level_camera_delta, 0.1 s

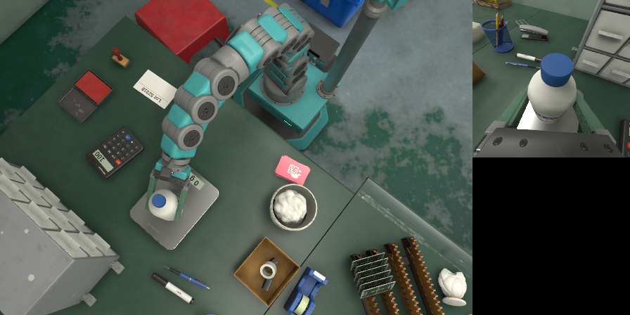R -192 960 96, -28 61 -74, -94 0 35, 70. Camera 1060, 0 97 24, 100 0 0

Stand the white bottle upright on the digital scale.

R500502500500500500490
